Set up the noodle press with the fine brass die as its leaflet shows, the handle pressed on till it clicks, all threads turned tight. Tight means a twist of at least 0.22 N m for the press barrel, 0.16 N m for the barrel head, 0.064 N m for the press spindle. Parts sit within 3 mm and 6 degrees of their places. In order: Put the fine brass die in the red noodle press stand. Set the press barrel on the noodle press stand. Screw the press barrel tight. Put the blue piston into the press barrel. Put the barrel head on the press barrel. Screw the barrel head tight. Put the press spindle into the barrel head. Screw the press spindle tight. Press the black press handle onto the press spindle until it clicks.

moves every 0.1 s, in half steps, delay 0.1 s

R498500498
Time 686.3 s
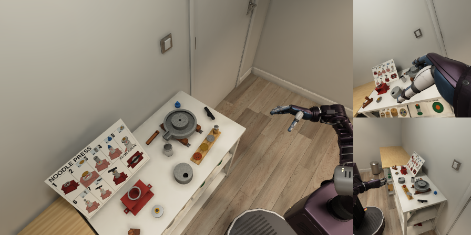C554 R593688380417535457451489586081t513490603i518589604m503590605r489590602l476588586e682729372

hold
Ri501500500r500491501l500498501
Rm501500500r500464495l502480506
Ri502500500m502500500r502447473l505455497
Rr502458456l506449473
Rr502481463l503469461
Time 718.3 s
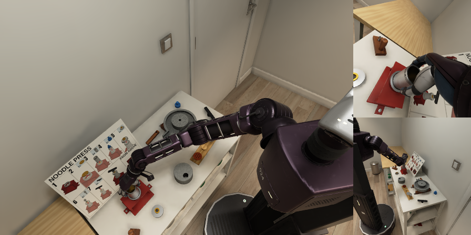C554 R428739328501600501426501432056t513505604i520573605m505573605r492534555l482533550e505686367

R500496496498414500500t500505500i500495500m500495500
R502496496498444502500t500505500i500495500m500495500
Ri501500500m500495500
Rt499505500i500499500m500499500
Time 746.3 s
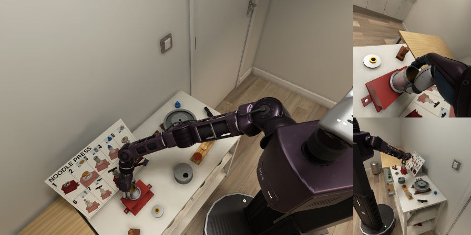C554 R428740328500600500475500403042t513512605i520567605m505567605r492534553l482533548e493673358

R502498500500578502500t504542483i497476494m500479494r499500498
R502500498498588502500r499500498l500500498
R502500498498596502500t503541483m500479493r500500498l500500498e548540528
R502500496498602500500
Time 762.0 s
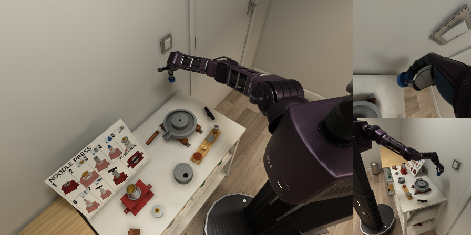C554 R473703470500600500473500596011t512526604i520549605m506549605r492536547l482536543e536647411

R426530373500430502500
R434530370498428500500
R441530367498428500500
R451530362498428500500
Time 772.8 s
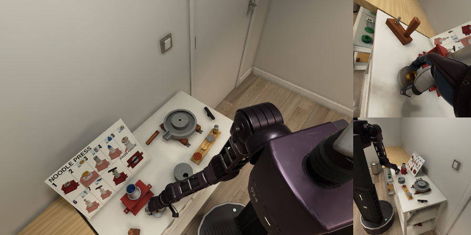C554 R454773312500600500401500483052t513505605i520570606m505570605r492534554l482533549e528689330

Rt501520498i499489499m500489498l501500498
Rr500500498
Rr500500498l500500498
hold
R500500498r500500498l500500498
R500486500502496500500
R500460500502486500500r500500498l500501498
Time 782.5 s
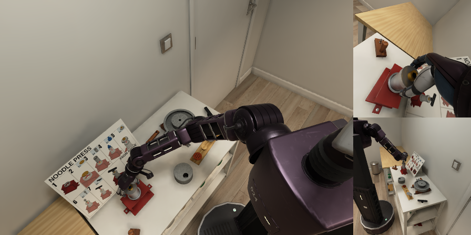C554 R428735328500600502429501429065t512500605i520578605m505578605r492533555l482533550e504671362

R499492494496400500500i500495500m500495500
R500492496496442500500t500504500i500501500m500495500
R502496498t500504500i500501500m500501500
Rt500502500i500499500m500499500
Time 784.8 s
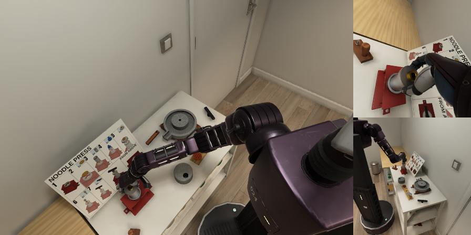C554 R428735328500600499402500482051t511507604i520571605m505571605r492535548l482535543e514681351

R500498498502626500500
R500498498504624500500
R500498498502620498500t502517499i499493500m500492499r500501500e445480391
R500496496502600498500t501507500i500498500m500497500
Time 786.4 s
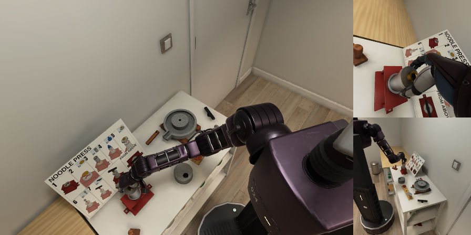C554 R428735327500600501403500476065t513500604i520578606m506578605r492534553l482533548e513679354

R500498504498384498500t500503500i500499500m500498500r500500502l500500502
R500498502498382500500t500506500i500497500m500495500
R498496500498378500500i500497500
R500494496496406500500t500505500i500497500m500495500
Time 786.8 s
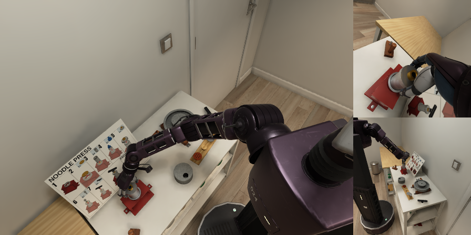C554 R428735328501600502448502414061t513503604i520577606m506576605r492534555l482533550e499668361

R500494494496450500500t500505500i500496500m500500499
Rt500501500m500501500
Ri500496500
Rt500502500i500501500m500499500
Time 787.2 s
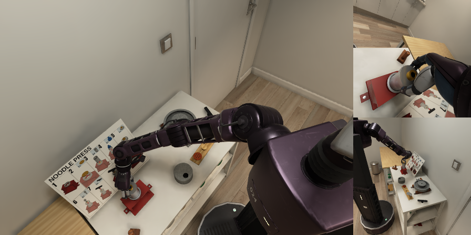C554 R428735328500600500488500401055t513506604i520573606m505574605r492534556l482533550e488664353

R502498498500514500500t500510500i500497500m500495500r500500499l500500499
R502500500502554500500t501518499i499493500m500491499r500500497l500500498
R504500500502596500500t501522498i499491500m500491499l501500498
R504498496500616500500l501500498e593542546
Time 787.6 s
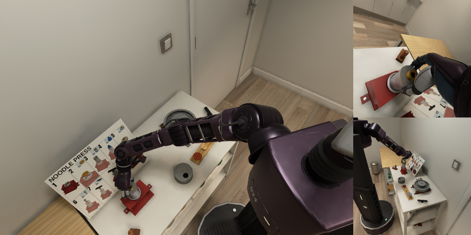C554 R428735328500600501476501403052t512507605i520572606m506572605r492534554l482533549e492665356

R504498494498620502500t502521497i499489499m499490498r500500498l501500498e590554507
R500498494498620502500t503520497r500500498
R500498494500622502500t504520497r500500498l500500498
R498498496500626502500e557568392
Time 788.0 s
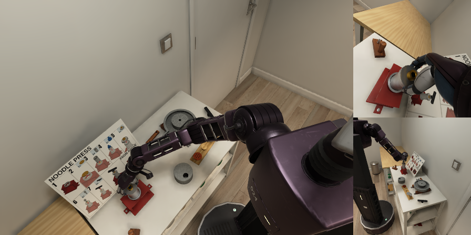C554 R428735328501600500415501448051t511508605i520572605m505572605r492534552l483533547e508675359

R500498498502628502500t504521497i499491500r500500498l500500498
R500498498502628502500e513538363
R500498496502626500500
R498498498502626500500i499490499r500501498l500501499
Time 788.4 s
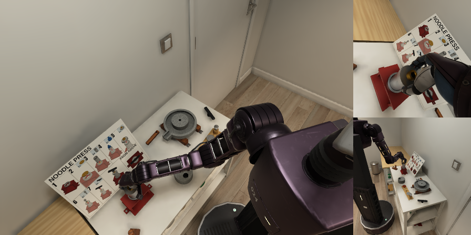C554 R428735328500600499407501537051t512508605i520572606m505571605r492533549l482533545e515686332

R498498498504620500500t502515499i499493500m500494500r500501499
R498496496504596500500t500505500i500498500m500498500r500500501l501500500
R498496496504562500500t500499500i500502500m500502500r500499501l500499501
R500498498502518500500t501497500i500504500m500503500
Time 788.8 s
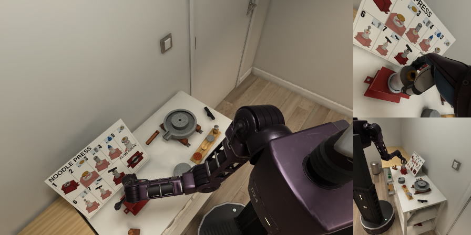C554 R428735328500600499449500586052t511507605i520572606m504571605r492534549l482534544e508683317

R502498498502476498500t502494500i500506500m500505500e514508521
R502498498500432498500t502494500m500506500r500500502l500500502
R502498500500400500500t501496500i500502500m501504500r500501504l500500503e553524591
R502498500500382500500t500499500e548514624
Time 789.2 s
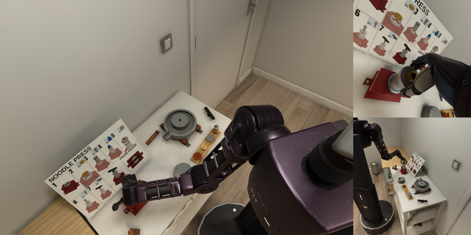C554 R428735327500600500443500582063t512501605i520578606m504577605r492533550l482533545e509684319

R504500500500378500500r499500503
R502500498498376500500r499500503l500500503
R500500496498376500500r500500502l500500501
R500498496498376500500l500500501
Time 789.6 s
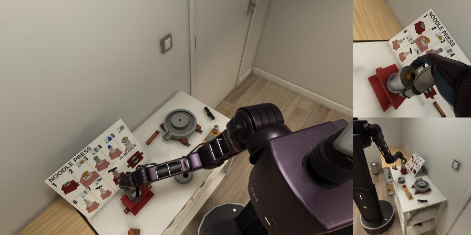C554 R428735328500600501401500517065t512500605i520578606m505578605r491534554l482533548e515684343

R502500498498378500500l501500501e441430602
R502498504498384500500
R500498504498388500500t500504500i500497500m500495500
R498496504498386500500t500505500
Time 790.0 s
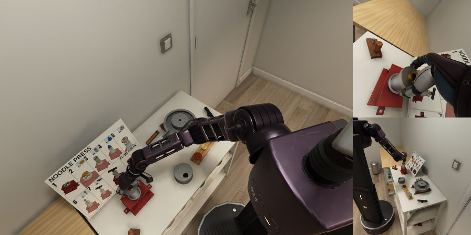C554 R428735327500600501419501441065t512500605i520578606m505578605r492534555l482533550e506672362

R498496498498386500500i500497500m500495500
R498494496496420500500t500504500i500497500m500499500
R500494496498462500500t500504500i500497500m500501500
Rt500499500i500497500m500501500
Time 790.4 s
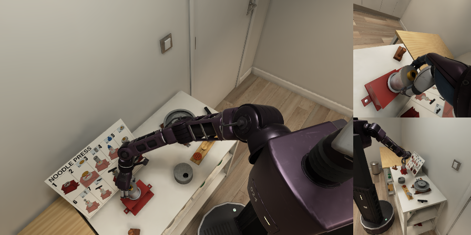C554 R428735328500600500475500403056t513505605i520574606m505574605r492534555l483533550e492665357

R504496498500498500500t500499500i500496500
Rt500504500i500499500m500498500
Rt500512500i500496500m500494500r500500498l500500498
Rt501519499i500492500m500491499
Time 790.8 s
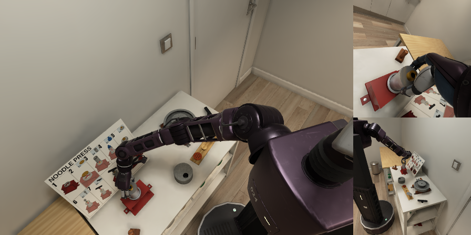C554 R428735328500600500480500402056t513505605i520573606m505574605r492534555l483533550e490665356

R502500498500522500500t501520498i500491500m500491499r500500497l500500498
R502500498502564500500t501520497i499489499m500491498l500500498
R504500498502600500500r500500498e578530547
R504498496500616500500r500500498l501500498e589546521
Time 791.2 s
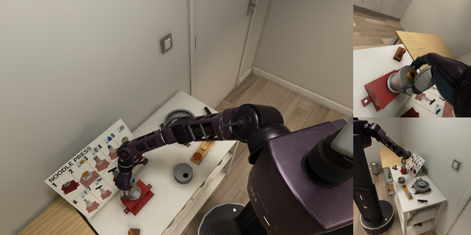C554 R428735328500600501464501407051t512508605i520572606m506571605r492534552l482533548e494666359

R502498496498618502500t503520498r500500498e586558485
R500498496500620502500
R500498496500624502500r500500498l500500498
R500498498502626502500
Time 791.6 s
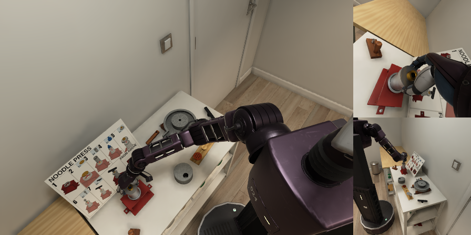C554 R428735328501600500410501457051t511508605i520572605m505572605r492534550l483533546e510676358

R500498498502626502500
R500498498502626500500t504520497r499501499l500501499e499528365
R500498498502626500500
R500498498502624500500
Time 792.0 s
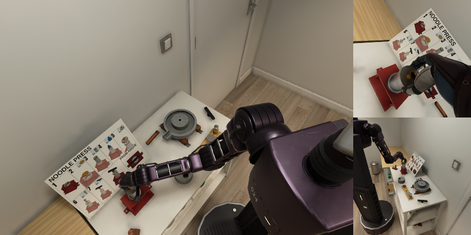C554 R428735328500600499407501537051t512508605i520572605m506572605r492534549l482533544e516686335

R500498498502614500500t502512499i499494500m500495500
R500498496504590500500t500502500i500499500m500499500
R500496496504554498500t499499500i500502500m500502500
R500496498502510498500t500497500i500504500m500504500
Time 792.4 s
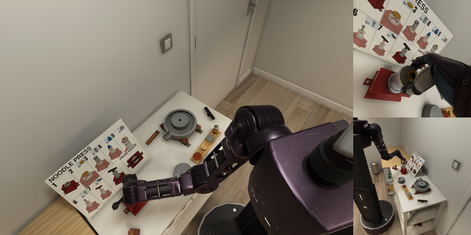C554 R428735328499600499456501590053t512506604i520572605m505572605r491534548l482534544e507682316

R500498498500466500500t501494500i500506500m500506500r500500501l500499501
R502500500500422500500t501494500r500500503l500500503
R504498500500392500500t501496500i500502500l500499502e561528589
R504498500500378500500t500499500r500500502l500499504e550516629
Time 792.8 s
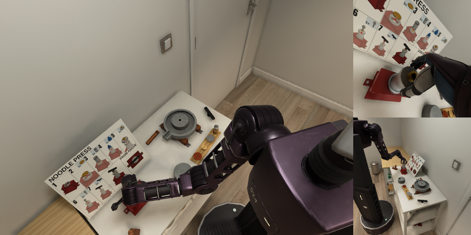C554 R428735328500600500444500583064t512501604i520578605m506577605r492534549l482534545e509683318

R502500498500374500500r500500502
R502502498498374500500t500501500l500500503
R500498496498372500500r500500502
R502498496498374500500
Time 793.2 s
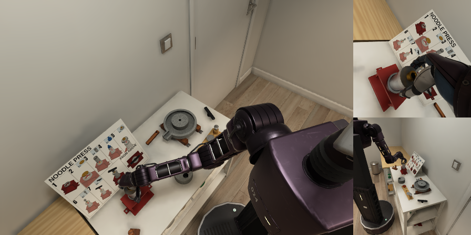C554 R428735328501600501401500515066t512500604i520578605m505578605r492534552l482533549e515684343

R502498500498376500500r500500502l501500501
R502498504498382500500
R500498506498388500500t500505500i500495500m500495500r500500502e429450514
R498498502498386498500
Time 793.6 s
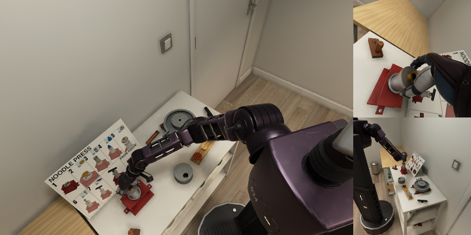C554 R428735327500600501421501438065t512500604i520578605m505578605r492534555l482533550e505671363

R498496496496386500500t500505500i500495500m500495500
R498494496496422500500t500505500i500501500m500495500
R502494496498464500500t500505500i500501500m500501500
R502496498500492500500t500504500i500498500m500499500
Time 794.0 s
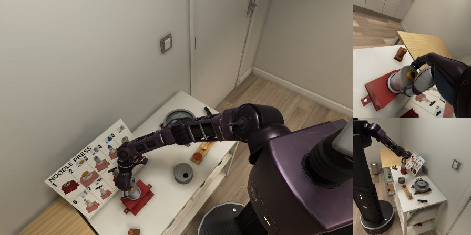C554 R428735328500600500478500402055t513505604i520574605m505573605r492534556l482533550e491665355

Rt500512500i500493500m500495500r500500498l500500498
R502498498t500519498i500490500m500491499
Rt500520498i499491500m500491499r500500497
R502498498502524500500t500521497i499490499m500490498l501500498
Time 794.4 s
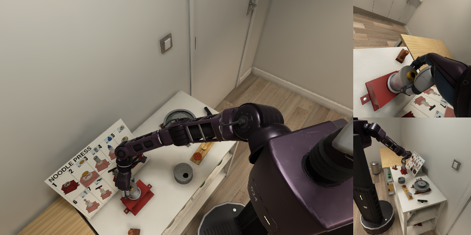C554 R428735328500600500482500402052t513507605i520572605m505572605r492534554l482533549e490665354

R502500500502568500500r500500498
R502500498502602500500r500500498l501500498
R502498496500614500500t501521497r500500498l500500498e586544525
R502498496498612502500
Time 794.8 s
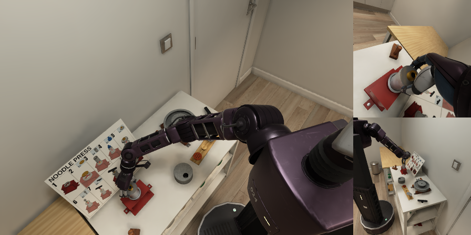C554 R428735328501600501448501415051t513508605i520571605m506572605r492534552l483533547e498668361

R500498496500618502500r500500498l500500498e578566450
R500498496500622502500
R500498498502626502500
R500498500502624500500t504521497r500501498l500501499
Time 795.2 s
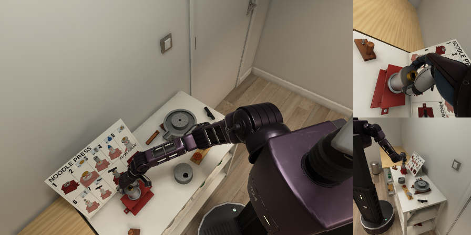C554 R428735327501600499403501475051t512507604i520571605m506572605r492534549l482533544e513679354

R500498500502624500500e499528369
R500498498502626500500
R500498498504624500500
R500498498502616498500t501513499i499494500m500494499
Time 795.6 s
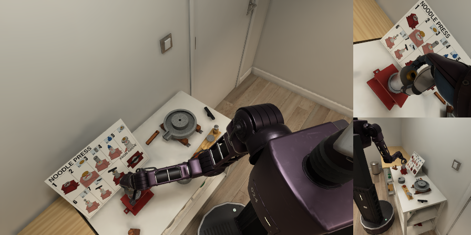C554 R428735328500600499415501553051t514507605i520571605m506571605r492535548l482534543e515686330

R500498498502590498500t500502500i500499500m500499500
R500496496502554498500t500499500i500502500m500502500
R500496496502510498500t500497500i500504500m500504500
R502498498502466498500t501494500i500507500m500507500r500500501l500500501e520512526
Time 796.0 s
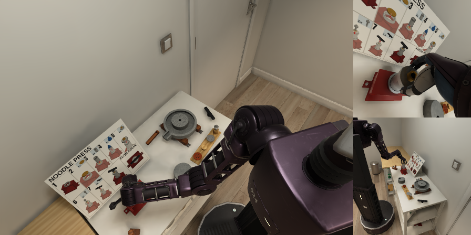C554 R428735328499600499461500592054t513505604i520572605m506572605r492535548l482534543e505681315

R504500500502422498500t500494500r500498502
R504500500500392500500t500497500i500503500m500503500r500499505l500499504e560528595
R504500498500376500500t499500500r500500504l500499503e552516625
R502500498500372500500r500500502
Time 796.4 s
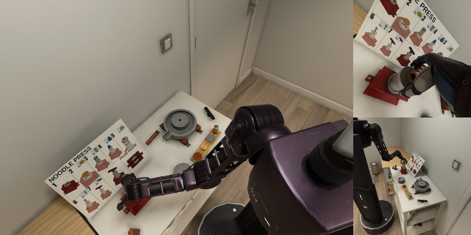C554 R428735328500600500428500569066t513500605i520578605m506579605r492533550l482533545e512685324

R502500498498372500500r500500502l500500501
R500498496498374500500l500500501
R502498496498376500500r500500502l500500501
R502500498498380500500r500500502l501500502
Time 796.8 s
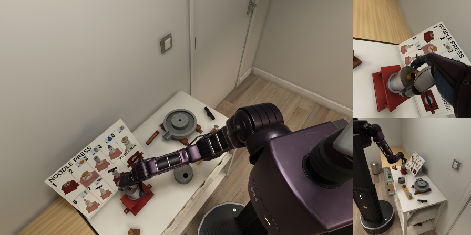C554 R428735327500600501400500492065t512500605i520578605m506579605r492533553l482533548e514681350

R502500504498386498500
R500498506498390498500t500505500i500495500m500495500
R498496504498386500500l500500501
R498496498496384500500t500505500i500495500m500495500
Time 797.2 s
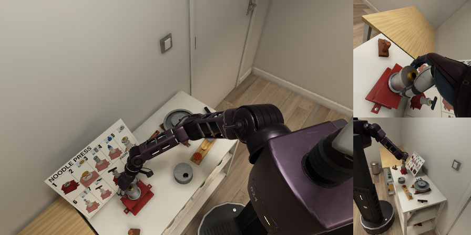C554 R428736328501600502434502425063t513501605i520577605m506577605r492533555l483533549e501669363

R500494494496416502500t500504500i500499500m500498500
R502494494498460500500t500504500m500501500
R504496498500490500500t500501500i500499500m500499500
Rt500508500i500495500m500496500r500501499l500500499
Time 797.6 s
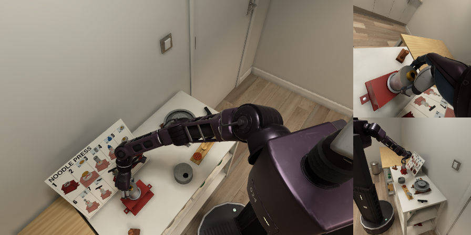C554 R428735328500600500484500401055t513506605i520574605m506574605r492533555l482533550e489664355

Rt500515499i499492500m500492499r500500498l500500498
R500498498502522500500t501520498i499490500m500490499r500500497
R500500500502564500500l501500498
R502500500502600500500t501521497i499489499m499490498r500500498l501500498e580530555
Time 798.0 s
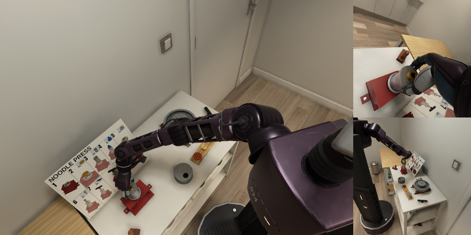C554 R428735328500600500481500402052t513507605i520572605m506572605r492534554l482533548e490665355

R504498498498612500500r500500498e588544531
R502500496498614502500r500500498l500500498
R500500496500618502500t502520497r500500498l500500498e577562464
R500498496502620502500
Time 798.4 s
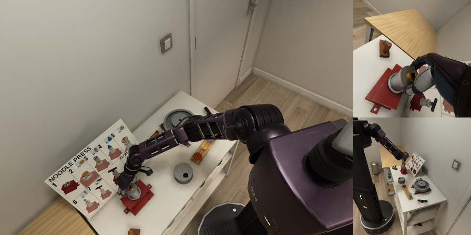C554 R428735328501600500423501436051t512508604i520571605m505571605r492533551l483533546e505672362

R500498498502624502500m500491499r500500498l500501498
R500498500502626502500
R500498500502626500500e509534364
R500498498502624500500t503521498r499501499l500501499
